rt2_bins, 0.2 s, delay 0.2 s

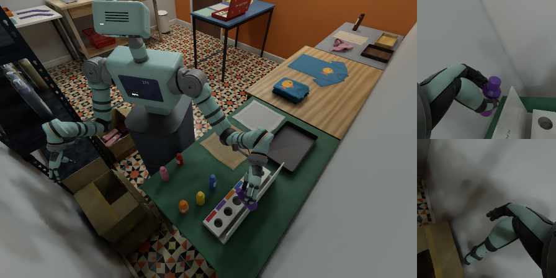R 467 -259 94, 0 0 -100, 100 0 0, 81, tips 13 -10 103, 18 89 104, 3 90 105. L 470 525 238, 46 -20 -87, -88 -24 -41, 29, tips 12 -18 104, 17 -59 105, 3 -60 105. Base. Camera 749 458 848, -63 -13 -77, -22 98 1

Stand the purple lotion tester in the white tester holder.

0 128 128 128 128 128 128 0 128 128 128 128 128 128 128 128 128 124 119 121 108 125 148 211 128 128 128 128 128 128 128 128 128 128 128 128
